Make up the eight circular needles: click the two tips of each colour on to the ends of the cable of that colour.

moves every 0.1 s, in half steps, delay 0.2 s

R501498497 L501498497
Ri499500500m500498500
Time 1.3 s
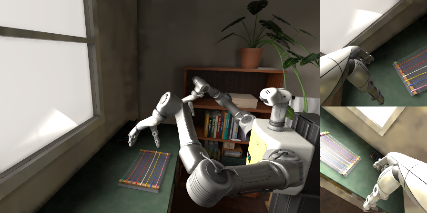C516 R543604563500600500401500516104t509490633i525612635m507613635r489613631e627588612 L483599442500600500599500484104t509510633i525388635m506387635r489387631e536586361

Ri497500500m499479498r500489501
R504498499i494500500m498453484r499455493
Ri493500499m500442458r499437468
Rm501459454r500447443
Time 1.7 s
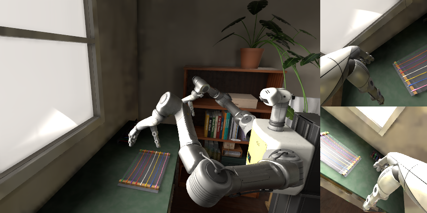C516 R543604562500600500401500516099t509490633i523612635m506599634r489606632e627588612 L483599442500600500599500484104t509510633i525388635m506387635r489387631e536586361

Rm502483467r500476450
Rr501495477
Rm500499493r502499493
Rr501500497
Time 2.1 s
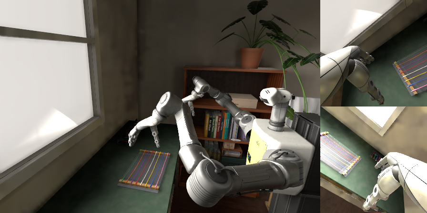C516 R543604563500600500401500516074t509490633i517612634m506547586r488543576e627588612 L483599442500600500599500484104t509510633i525388635m507387635r489387631e536586361

Rt500503501i499497501m500500497 L503498497
R501496497t501506501i500490502 L512498482500502500500
R501494497t502509500i500487501 L523500461500506500500
R503494497t502510500i500487500 L537498436500510500500
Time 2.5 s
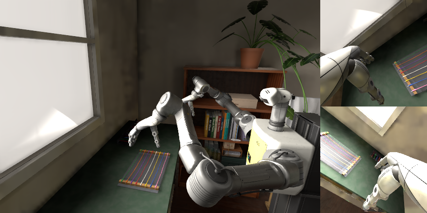C516 R543604563500600500401500516071t509491633i516611634m506547581r489543572e627588612 L484599442500600500599500484104t509510633i525388635m507387635r489387631e536586361

Rt502510499i500490497 L549498416500514500500
Rt502510498i500490494 L556498407502516499500
Rt502510494i500490491 L557498405502516499500
Rt502510492i500490491 L555498405499514498500
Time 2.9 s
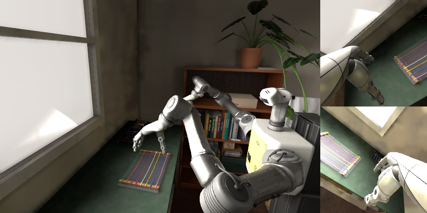C516 R543603562500600500401500516049t511505634i517593634m507547581r489543572e627588612 L492599427499600500597501476104t509510633i525388635m507387635r489387631e544587347

Rt502509490i500491494 L554500408499514498500
Rt502510494i501491498 L554500408499516498500
Rt502509497i501490500 L555498405499516498500
Rt501507499i501489500 L557498405499514498500
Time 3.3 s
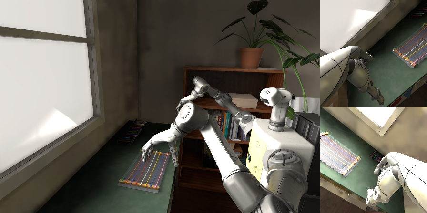C516 R543603562500600500401500516030t514518624i517580624m507547581r489543572e627588612 L504600407499600500594501465104t509510633i525388635m507387635r489387631e563586328

Rt501505500 L556498407499514498500
Rt501504500i501495500 L547496423500512500500
Rt501505500i501496500 L534496444500510500500
Rt501508500i500497500 L518498469
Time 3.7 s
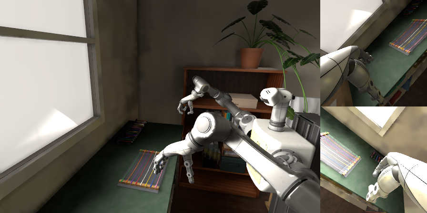C516 R543603562500600500401500516016t516526622i518569624m507547580r489543572e627588612 L515599387500600500589500454104t509510633i525388635m507387635r489387631e592578314

Rt501505500 L506498489
Rt501505500
Rt500502499i501496498
Rt500501500i500499500
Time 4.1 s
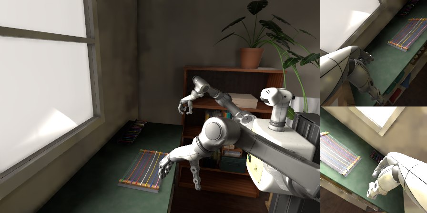C516 R543603562500600500401500516007t517533622i518566624m507547580r489543572e627588612 L518599382500600500587500451104t509510633i525388635m506387635r489387631e607569313

Rt500501500i500499500
R504498500t501506499i501495498m500500498r500501498
R504498500t500501500i500501500m500500499r500500499 L506500498
Rm500500501
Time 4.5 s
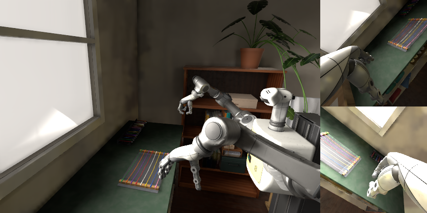C516 R543603562500600500401500516004t517535622i519565624m507547580r489543572e627588612 L519599382500600500587500451104t509510633i525388635m506387635r489387631e607569313

R504498499m500500501r500500501 L504498500
R504498499
hold
L502498499
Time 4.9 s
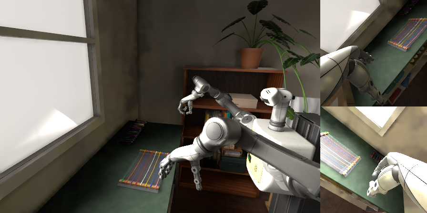C516 R543603562500600500401500516004t517536622i519565624m507547580r489543571e627588612 L519599381500600500587500452104t509510633i525388635m506387635r489387631e607569314

R503492501e497496499 L504492499e496498500
R503482501e497486499 L504484499e496488500
R502474499e497476499 L502476499e496478500
R502468499e496468500 L502466499e496468500
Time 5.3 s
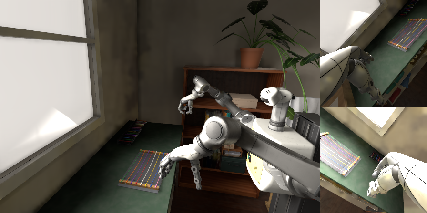C516 R543602562500600500401500516004t517536622i519565624m507547580r489544571e627587612 L519598381500600500587500451104t509510633i525388635m506387635r489387631e607568313

R502460499e496464500 L502458499e496464500
R504450499e494460500 L503450501e491464499
R504446499e493458498 L502450499e491466499
R502454499e496460500 L502452499e493464498
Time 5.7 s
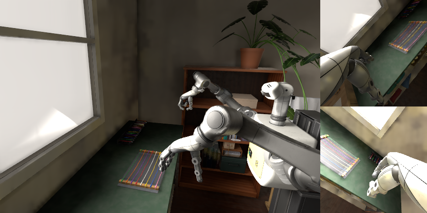C516 R543594562500600500401500516004t517536622i519566624m507547580r489544571e627580612 L519590381500600500587500451104t509510633i525388635m506387635r489387631e607561314

R503458501e496462500 L504456499e495464498
R503460501e497462499 L504460499e496464500
R503458501e496462500 L502460499e496464500
R502456499e496462500 L502458499e494464500
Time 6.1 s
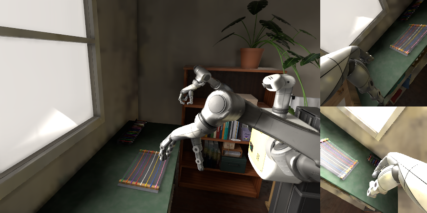C516 R543584562500600500401500516004t517536622i519566624m507547580r489544571e627571611 L519580381500600500587500451104t509510633i525388635m506387635r489387631e607553314

R502460499e496462500 L502458499e496464500
R502462499e498462501 L504460499e496464500
R504462499e498464501 L504462499e496464500
R504460500e498464501 L503462501e496464500
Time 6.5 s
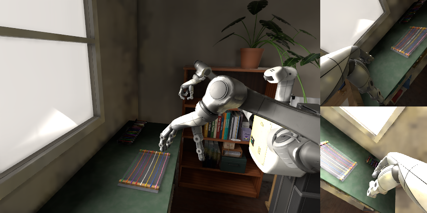C516 R543575562500600500401500516004t517536622i519565624m507547580r489544571e626562611 L519571381500600500587500451104t509510633i525388635m506387635r489387631e606544314

R503458501e497462499 L503458501e493464498
R502460499e497460499 L504458499e495464498
R502458499e496462500 L504456499e495464498
R502458499e496462500 L502458499e496462500
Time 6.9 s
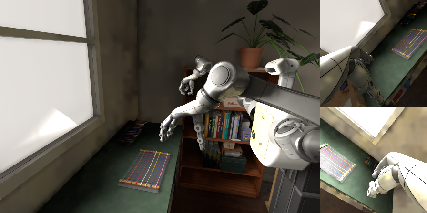C516 R543567562500600500401500516004t517536622i519566624m507547580r489544571e627554611 L519563382500600500587500452104t509510633i525388635m506387635r489387631e607535314

R503456501e496460500 L502456499e494462500
R504458500e498460501 L502460499e496462500
R504458499e497460499 L504458499e496462500
R502458499e496462500 L504458499e496464500
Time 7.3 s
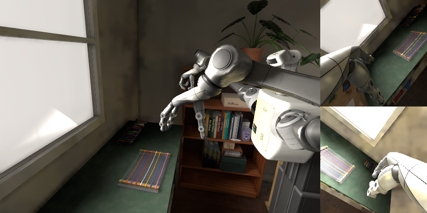C516 R543557562500600500401500516004t517536622i519566624m507547580r489544571e626544611 L519553381500600500587500451104t509510633i525388635m506387635r489387631e607526314

R502458499e496462500 L502458499e493466498
R502460499e497462499 L502460499e493464498
R503460501e498462501 L503460501e496462500
R504458500e498460501 L504458500e496462500
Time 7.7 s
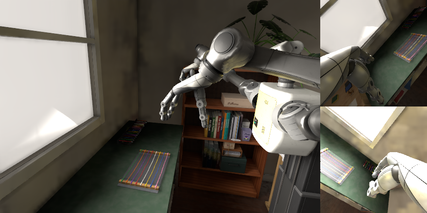C516 R543549562500600500401500516004t517536622i519566624m507547580r489544571e626535611 L519545381500600500587500451104t509510633i525388635m506387635r489387631e607517314

R504460500e497462499 L504460499e496462500
R504466499e498464501 L504466499e497462499
R502476499e500470500 L504476499e497468499
R502486499e498484501 L502486499e497484499
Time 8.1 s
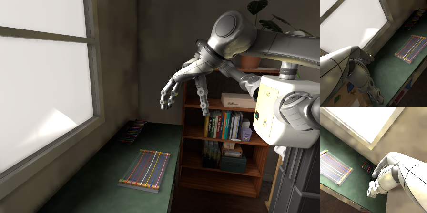C516 R543540562500600500401500516004t517536622i519566624m507547580r489544571e627527612 L519536381500600500587500452104t509510633i525388635m506387635r489387631e607508314

L503494501
hold
hold
hold
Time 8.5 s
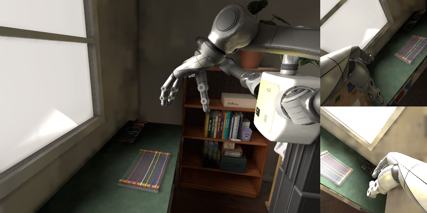C516 R543538562500600500401500516004t517536622i519566624m507547580r489544571e627522612 L519534381500600499587500452104t509510633i525388635m506387635r489387631e607503313

hold
B503497502
B510489505
B520479510
B529470514
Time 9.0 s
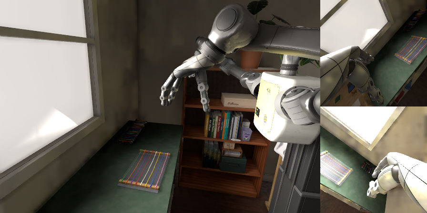C516 R543538562500600500401500516004t517536622i519566624m507547580r489544571e627522612 L519534381500600500588500452104t509510633i525388635m506387635r489387631e607503314

B536464518
L495498510 B540459520
B543457521
B543457521
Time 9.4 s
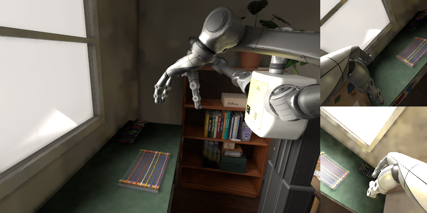C516 R529538571500600500401500512004t517536622i519566624m507547580r489544571e611522624 L513534390500600500589500455104t509510633i525388635m506387635r489387631e602504326

B540459520
B535464518
B529470515
B521478511
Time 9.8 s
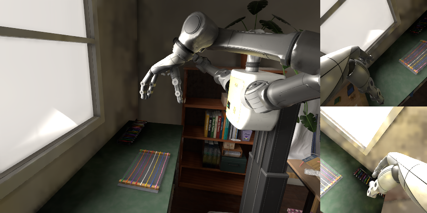C516 R506538585500600500400500505004t517536622i519566624m507547580r489544571e584522643 L501534403500600499592500461104t509510633i525388635m506387635r489387631e596503344

B512488506
hold
hold
hold
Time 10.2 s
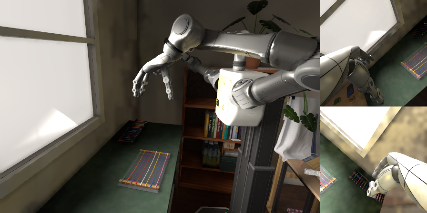C516 R493538592501600500400501502004t517536622i519566624m507547580r489544571e570522652 L494534410500600499593499464104t509510633i525388635m506387635r489387631e593502354

hold
hold
R496502507
hold
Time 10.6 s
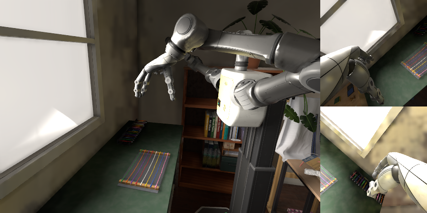C516 R494537590500600500400500502004t517536622i519566624m507547580r489544571e570522651 L496534407500600500593500464104t509510633i525388635m506387635r489387631e592503353

hold
hold
hold
E500507
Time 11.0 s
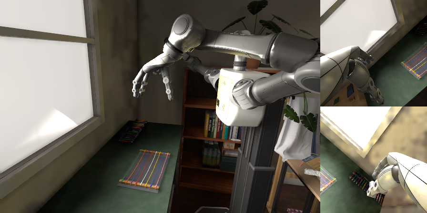C516 R493538591500600500400500502004t517536622i519566624m507547580r489544571e570522651 L495534409500600499593500464104t509510633i525388635m506387635r489387631e592503353

E501528
E501554
E501570
E501564
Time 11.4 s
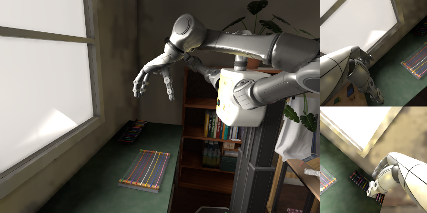C516 R494538591500600500400500502004t517536622i519566624m507547580r489544571e570522651 L495534408500600500593500464104t509510633i525388635m506387635r489387631e592503353

hold
hold
hold
hold
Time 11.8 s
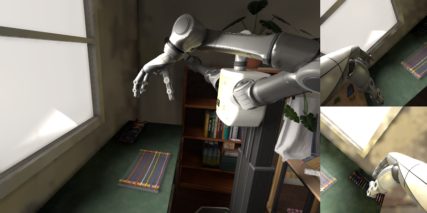C516 R494538591500600500400500502004t517536622i519566624m507547580r489544571e570522651 L495534408500600500593500464104t509510633i525388635m506387635r489387631e592503353

hold
hold
hold
hold
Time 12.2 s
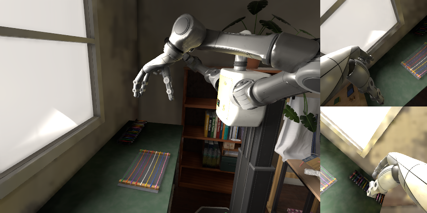C516 R494538591500600500400500502004t517536622i519566624m507547580r489544571e570522651 L495534408500600500593500464104t509510633i525388635m506387635r489387631e592503353

R501502494496500499500
R496508482489502498500
R490516467479502497500e483518498
R485522452470504495500e479524499
R481524437459506491500e470530495
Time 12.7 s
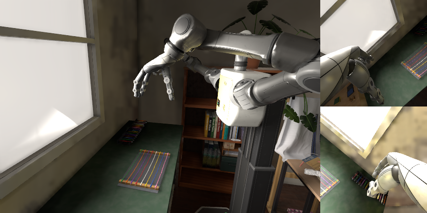C516 R493539588501600494400501502004t517536622i519566624m507547580r489544571e569523651 L495534408500600499593500464104t509510633i525388635m506387635r489387631e592503353

R480528422450508487500e465534492
R479528410440512481500e460542489
R479526400433516475500e456554486
R477522392425520468500e453564482
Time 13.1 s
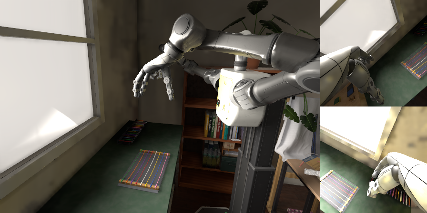C516 R489545571509592462401512506004t517536622i519566624m507547580r489544571e563529650 L495534408500600499593500464104t509510633i525388635m506387635r489387631e592503353

R474516387416524458500e451570476
R472510385412530446500e450576470
R465506391409534433500e454582468
R454508400406536421500e454588459
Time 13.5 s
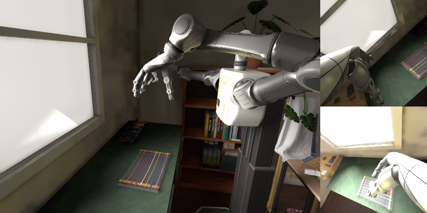C516 R482547542520544412413549505004t517536622i519566624m507547580r489544571e550546645 L495534408500600499593500464104t509510633i525388635m506387635r489387631e592503353

R442514409405540409500e456596451
R432528417406542394500e460600443
R422548428406542384500e465602436
R417578435410542375500e471604429
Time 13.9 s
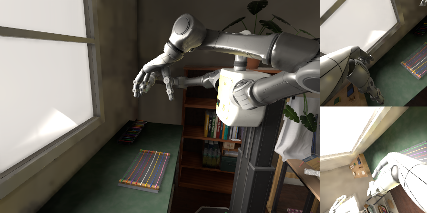C516 R471547523501477403452585480004t517536622i519566624m507547580r489544571e543560638 L495534408500600499593500464104t509510633i525388635m506387635r489387631e592503353

R420610438414542368500e478602423
R429632442421544372500
R440642452432546382500
R455644463440546393500
